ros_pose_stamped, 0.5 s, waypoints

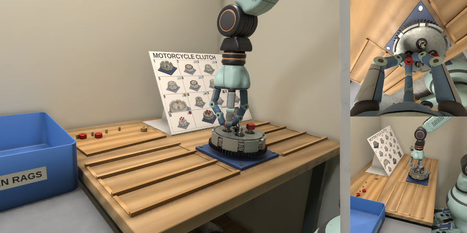R 300 46 89, 0 0 -100, -93 -38 0, 15, tips 0 -15 146, 14 8 146, -13 8 146. Base. Camera -197 486 258, 85 -47 -24, -48 -88 4
pose: {position: {x: 0.2996, y: 0.0463, z: 0.0890}, orientation: {x: -0.831, y: 0.557, z: 0.001, w: 0.001}}
gripper: {position: 0.0150}
thumb: {thumb_x: 0.0000, thumb_y: -0.0147, thumb_z: 0.1459}
index: {index_x: 0.0140, index_y: 0.0081, index_z: 0.1460}
middle: {middle_x: -0.0133, middle_y: 0.0080, middle_z: 0.1464}
base: {forward: 0.0000, left: 0.0000, turn_left: 0.000}

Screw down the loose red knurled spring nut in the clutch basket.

pose: {position: {x: 0.3002, y: 0.0464, z: 0.0895}, orientation: {x: -0.838, y: 0.546, z: 0.000, w: 0.002}}
gripper: {position: 0.0000}
thumb: {thumb_x: 0.0000, thumb_y: -0.0019, thumb_z: 0.1400}
index: {index_x: -0.0020, index_y: -0.0013, index_z: 0.1368}
middle: {middle_x: 0.0026, middle_y: -0.0033, middle_z: 0.1363}
